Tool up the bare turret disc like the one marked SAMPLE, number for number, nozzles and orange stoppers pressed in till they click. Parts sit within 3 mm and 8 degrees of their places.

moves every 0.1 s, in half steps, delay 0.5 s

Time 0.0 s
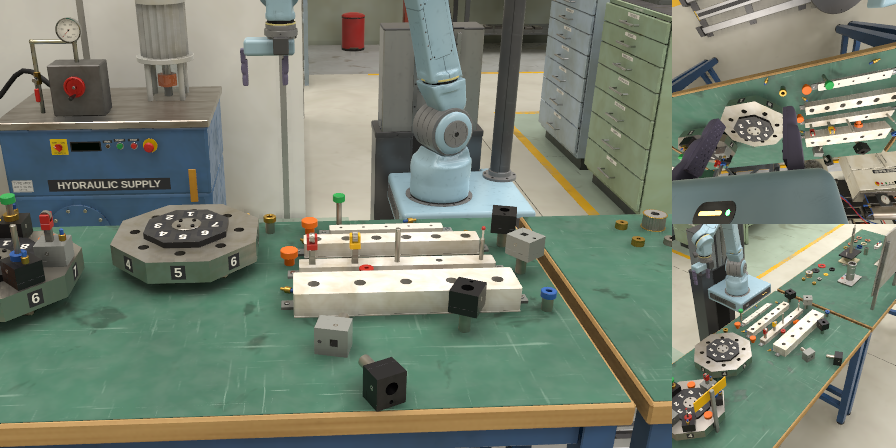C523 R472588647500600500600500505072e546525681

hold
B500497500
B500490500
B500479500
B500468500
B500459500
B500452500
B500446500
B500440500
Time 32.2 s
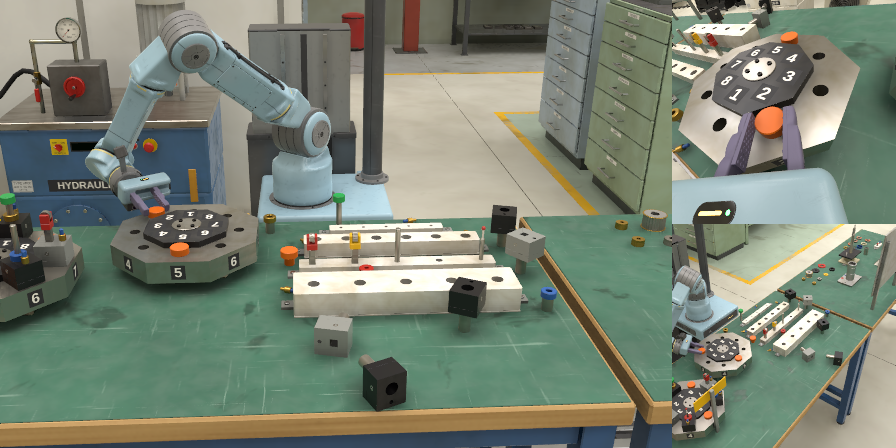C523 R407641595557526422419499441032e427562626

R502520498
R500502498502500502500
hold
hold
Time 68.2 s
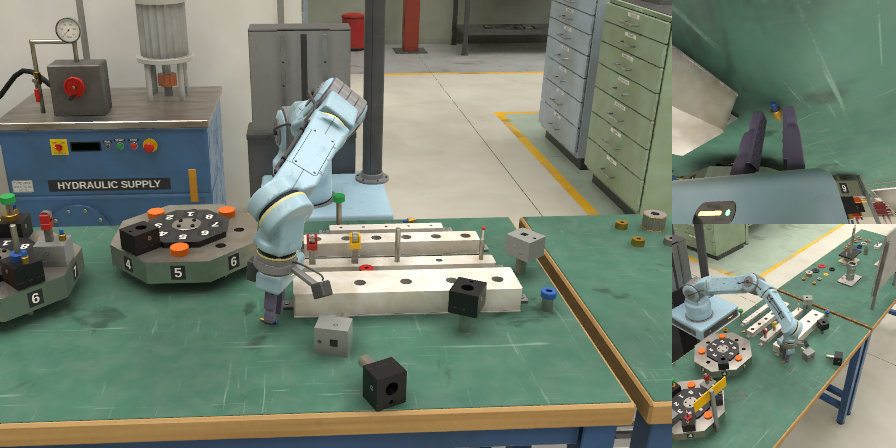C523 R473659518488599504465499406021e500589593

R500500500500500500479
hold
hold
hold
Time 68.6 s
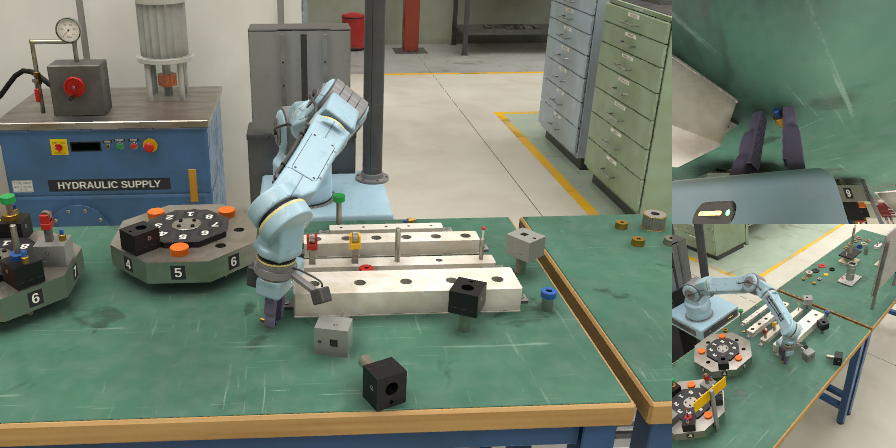C523 R473660519489599504464500407021e500588593

hold
hold
hold
hold
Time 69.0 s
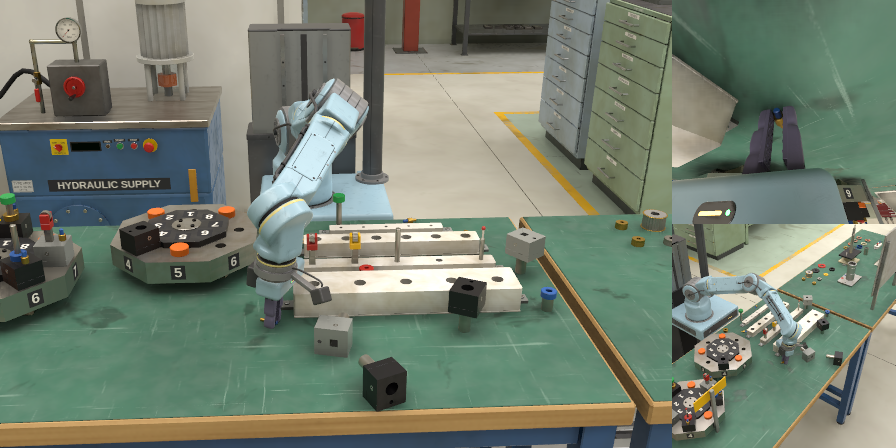C523 R473660519489599504464500407012e500588593

R500482502498500500500
R493464505496502498500
R472454515487504487500
R449456527477508473500
R430456539468512462500
R421458546464512456500e412404551
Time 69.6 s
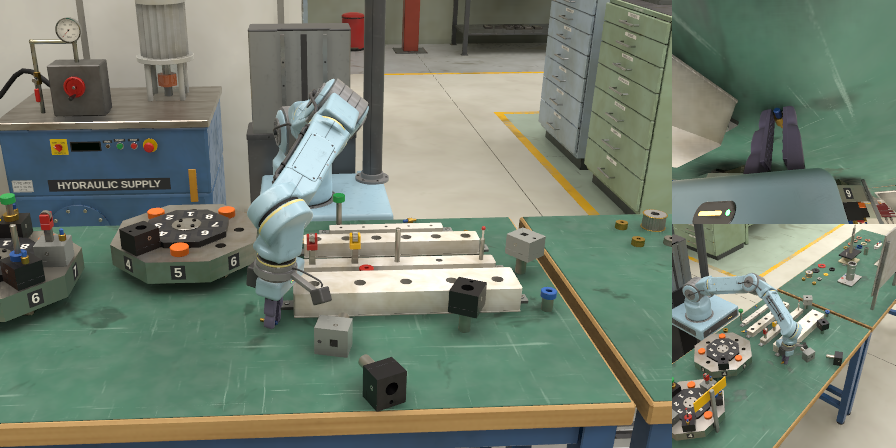C523 R473660519489599504464500407011e501587594

R414456549463512452500e392416553
R412454551463512450500e380432556
R412452549463510450500e376452553
R412452549463510448500
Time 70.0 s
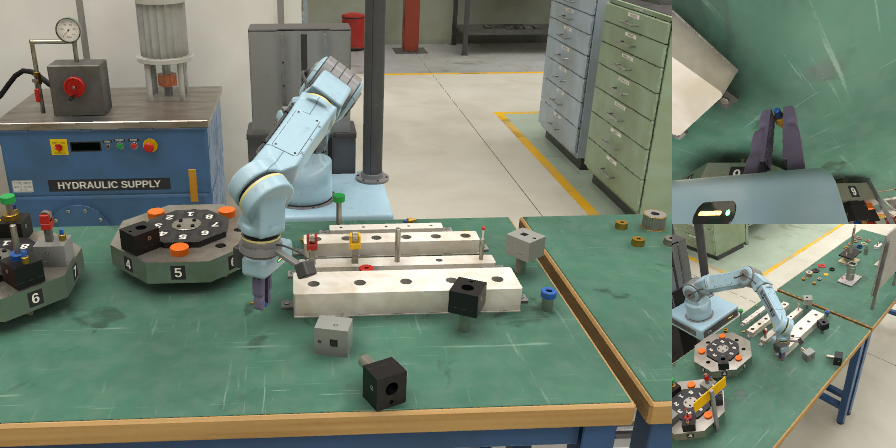C523 R467652522499600494461494408011e496576598

R412452549465508446500
R410452551468508444500
R410454551467506446500
R410456549467504446500
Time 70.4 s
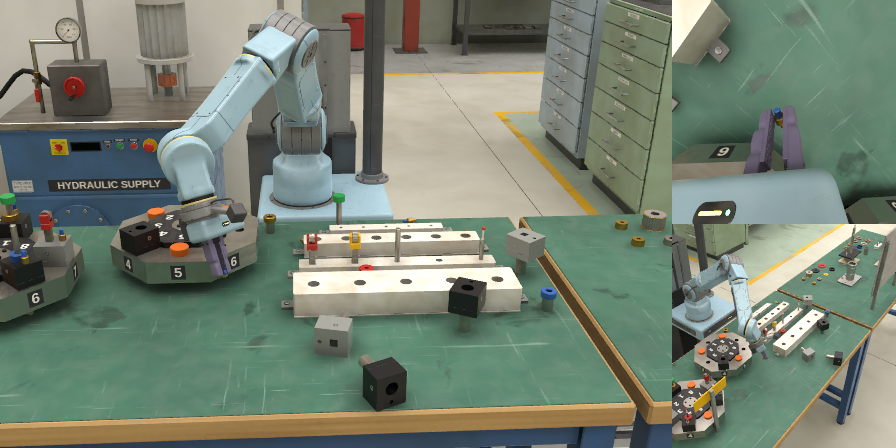C523 R449642533530589466448485416011e474557610

R415460547471502449500
R425470543474500455500
R449494529483500468500
R470516515490500481500
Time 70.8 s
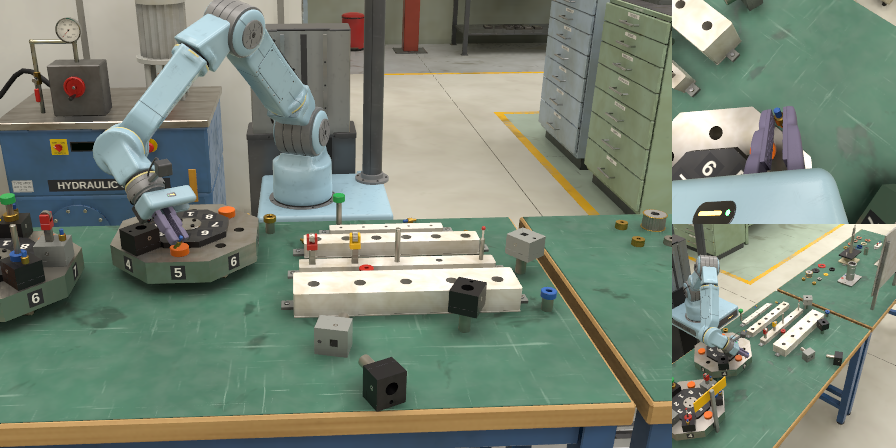C523 R427630545559555441435488425011e442554623

R487524507
R494520503
R500512500
hold
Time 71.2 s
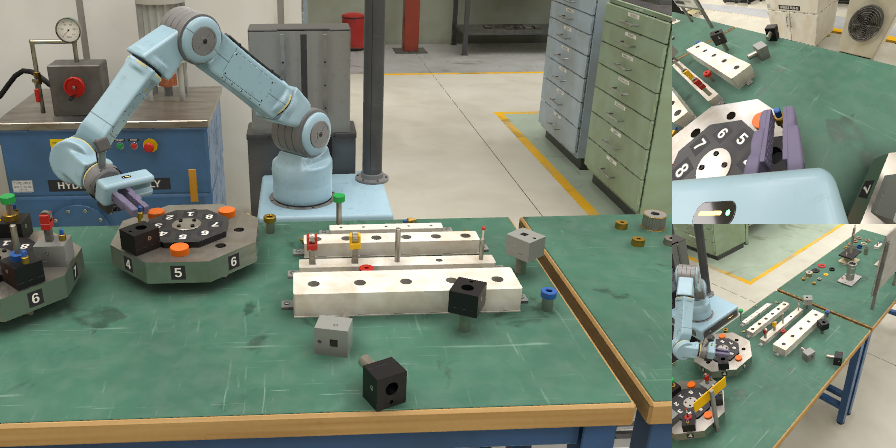C523 R410623555570519431431496428011e423562630

R500500500
hold
hold
hold
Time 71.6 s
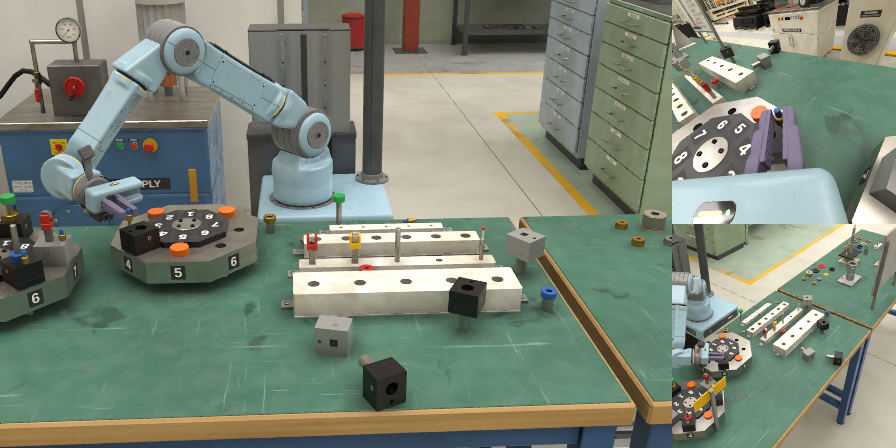C523 R407627557571513431430498428011e419565630

hold
R500504500500500498500
R498508502500500496500
R498510502
R498510500
R500510500
R500510500
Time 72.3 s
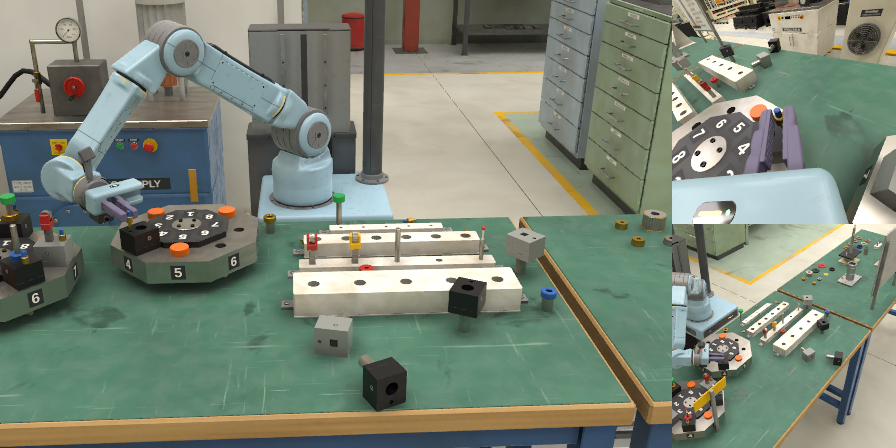C523 R407627557571513431431498428011e419566630

R500508500
hold
hold
R500506500
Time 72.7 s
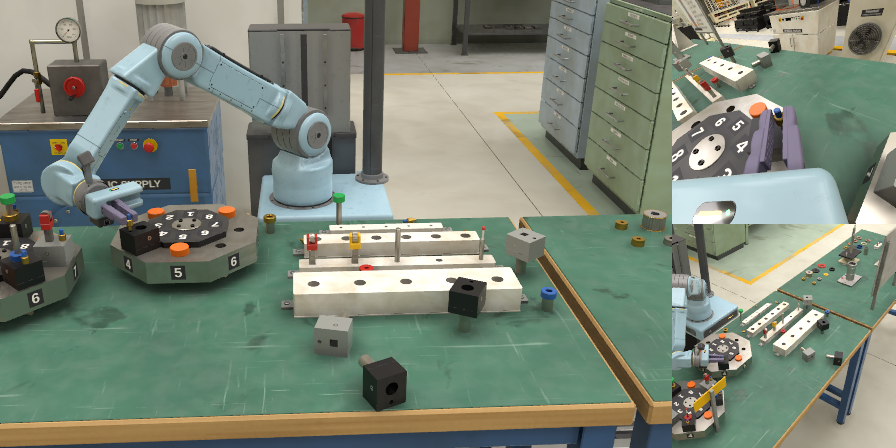C523 R407629557571512431431499428011e418567629

R500512500
R500516500
R500516500
R500518500
R500516500
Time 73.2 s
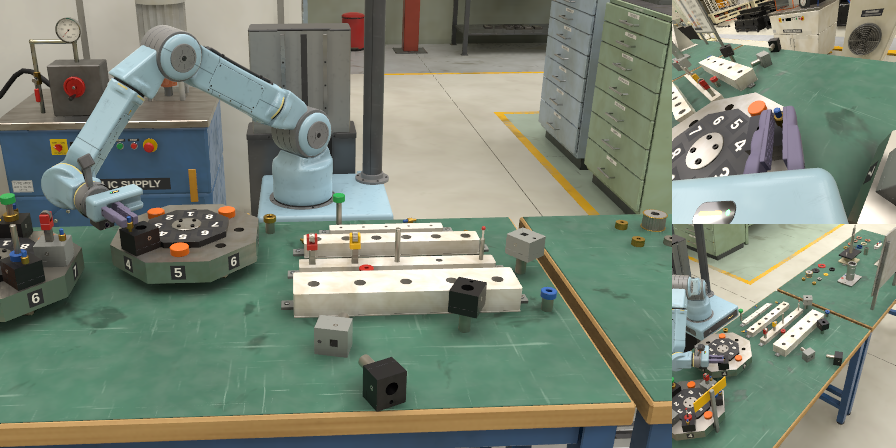C523 R407630557571511431430499428011e418568629

R500516500
R500518500
R500502498500500500500
R500498500502500502500
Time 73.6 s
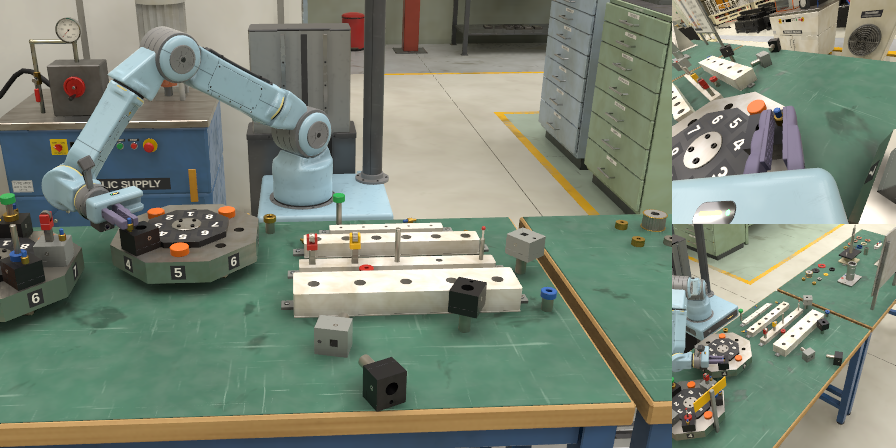C523 R407631557571511431430499428011e417569629

hold
R500498500500500500500
hold
hold
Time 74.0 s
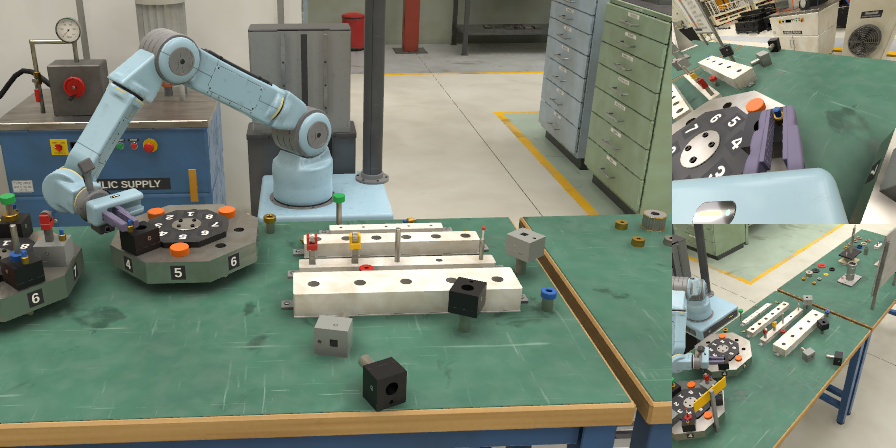C523 R407632557571510431430499428011e417569629

R500498500502500500500
R500496500
hold
R500496500498500500500
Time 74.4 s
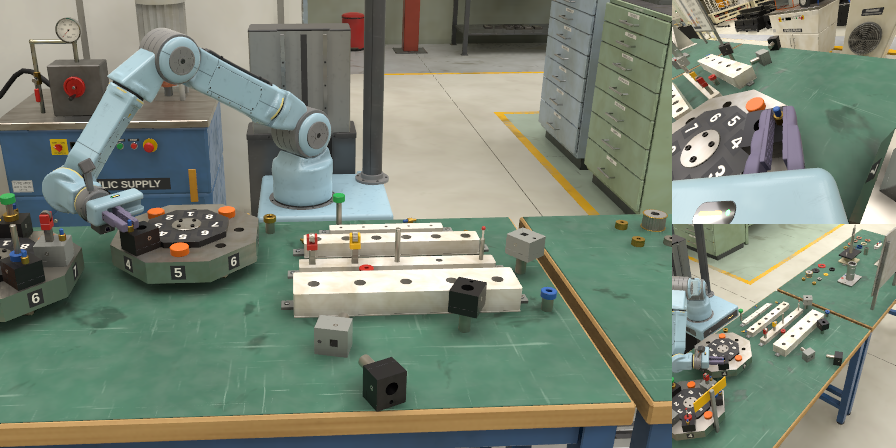C523 R407632557571511431431499428011e417569629

hold
hold
R500500500
R500502500500500498510
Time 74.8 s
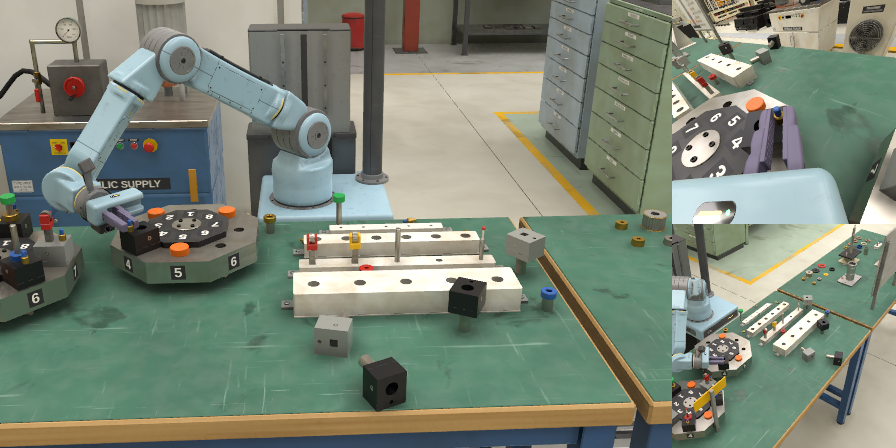C523 R407632557571512431431499428011e417569629

hold
R500504500500500500500
hold
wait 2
R498500500
